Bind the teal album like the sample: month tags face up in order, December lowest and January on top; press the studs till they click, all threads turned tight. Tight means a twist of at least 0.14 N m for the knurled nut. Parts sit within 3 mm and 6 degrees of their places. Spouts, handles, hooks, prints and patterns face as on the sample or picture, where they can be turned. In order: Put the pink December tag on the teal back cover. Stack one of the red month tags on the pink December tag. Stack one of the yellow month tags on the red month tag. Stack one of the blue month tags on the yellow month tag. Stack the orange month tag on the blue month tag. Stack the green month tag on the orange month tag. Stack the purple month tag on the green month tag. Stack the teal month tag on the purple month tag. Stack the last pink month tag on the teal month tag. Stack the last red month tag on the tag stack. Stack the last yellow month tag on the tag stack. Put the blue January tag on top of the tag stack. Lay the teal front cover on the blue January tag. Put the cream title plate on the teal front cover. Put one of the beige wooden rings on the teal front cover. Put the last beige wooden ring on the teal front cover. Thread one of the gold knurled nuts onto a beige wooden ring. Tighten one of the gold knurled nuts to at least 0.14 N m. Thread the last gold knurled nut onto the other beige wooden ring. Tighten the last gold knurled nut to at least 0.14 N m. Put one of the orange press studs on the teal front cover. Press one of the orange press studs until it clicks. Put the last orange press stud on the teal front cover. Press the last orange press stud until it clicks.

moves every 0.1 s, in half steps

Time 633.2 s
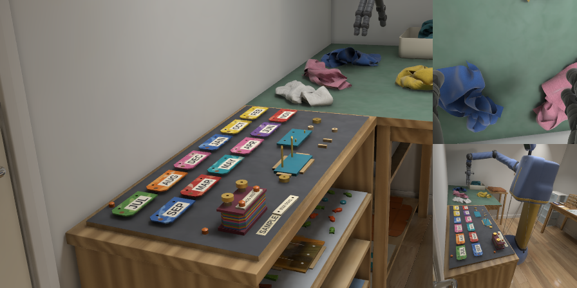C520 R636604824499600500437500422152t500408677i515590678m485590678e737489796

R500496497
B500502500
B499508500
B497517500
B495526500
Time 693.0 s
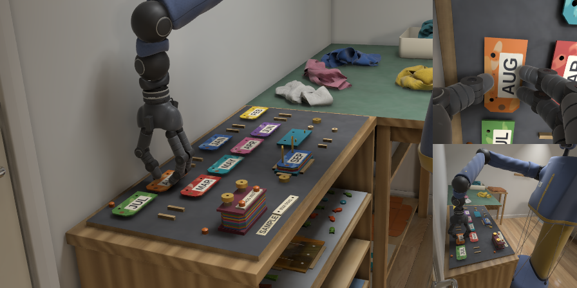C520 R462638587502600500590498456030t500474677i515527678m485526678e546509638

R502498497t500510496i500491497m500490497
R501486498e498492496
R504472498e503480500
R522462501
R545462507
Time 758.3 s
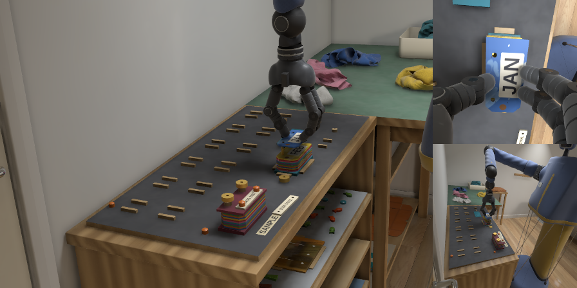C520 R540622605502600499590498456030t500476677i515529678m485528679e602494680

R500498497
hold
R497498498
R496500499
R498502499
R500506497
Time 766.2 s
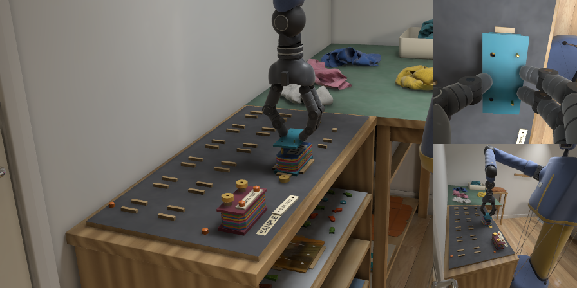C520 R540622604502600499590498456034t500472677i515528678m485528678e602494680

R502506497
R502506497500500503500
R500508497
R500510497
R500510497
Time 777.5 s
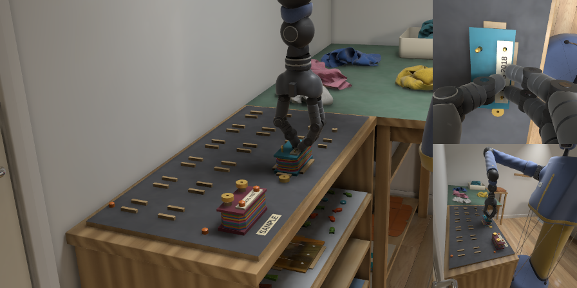C520 R543628601500600499590500456000t500489677i515510678m485509679e601498680

hold
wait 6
Ri500494497
Rt500502498i500498499m500498498
R501500498t500494499i500506499m500506499
Rt500489500i500511500m500511500
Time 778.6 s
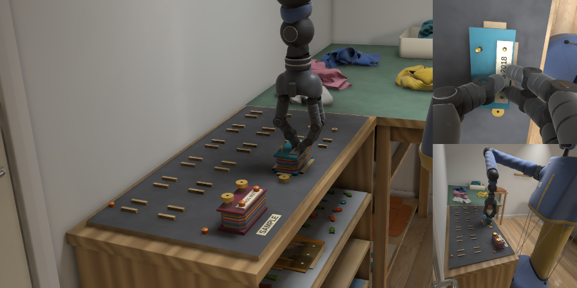C520 R543628601500600499590500456000t500489676i515510678m485509678e600498680

Rt500489501
Rt500491501
Rt500497500
hold
Rt500501500
hold
R500494497
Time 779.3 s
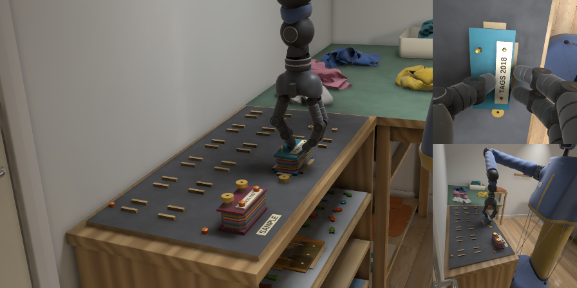C520 R543628601500600499590499456021t500477677i515520678m485520678e600498680

R500488497
R500482497
R501472496
R501464496
R500468497
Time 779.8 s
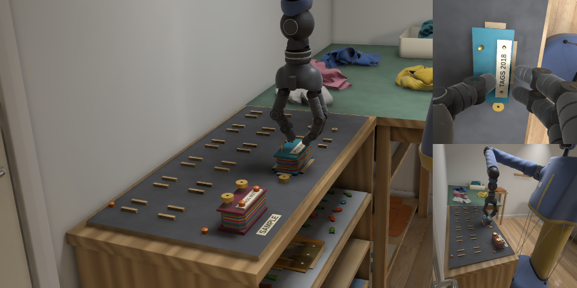C520 R543623601500600499590500456020t500478677i515520678m485520678e602495680

R500478497
R501488498
hold
hold
hold
Rt500496502i500505502m500505502
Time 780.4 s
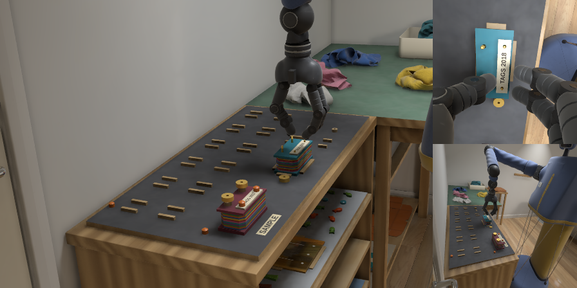C520 R543620601500600499590499456021t500478677i515521678m485520678e603493680

Rt500478506i500522505m500523505
Rt500458506i500547505m500544505
Rt500443500i500554500m500559499
Rt500451493i500547494m500544495
Rt500472493m500528493
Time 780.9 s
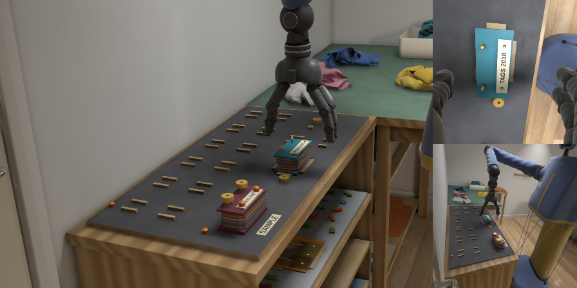C520 R543620601500600499590499456146t500414679i515582681m485582681e603493680

Rt500488496i500513496m500512496
hold
Rt500499500i500500499m500500499
R505498504502504501500t500510500i500490500m500490500
R509498515502506501500t500512500i500488500m500488500
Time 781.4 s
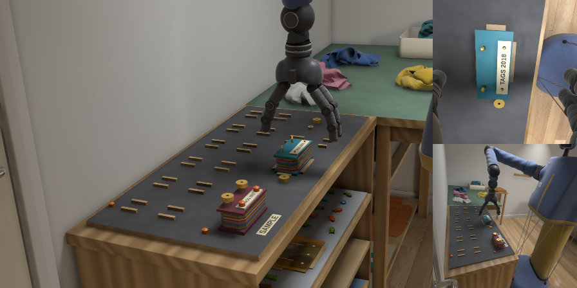C520 R544620602500600500589500454147t500414678i515583678m485583679e603493680

R517496531500512500500t500510499i500488500m500489500
R526496548500518500500t500508499i500489500m500489500e561498522
R530496559501522498500t500507500i500489500m500489500
R531496562501524498500t500507500i500489500m500489500
R532496560500526500500t500507500i500489500m500489500
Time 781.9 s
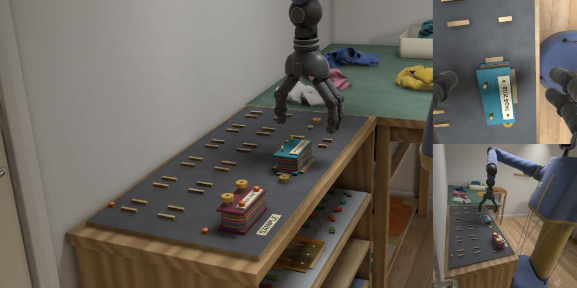C520 R550620616500600500579499439116t500427677i515565678m485566678e618493686

R532496560500528500500t500507500i500489500m500489500
R532496560503528500500t500508500i500488500m500489500
R530496559503528500500t500509500i500488500m500489500e571504516
R530496559501526498500t500509500i500488498m500489499e573504516
R531496562500526500500t500509500i500488492m500488494e574508512
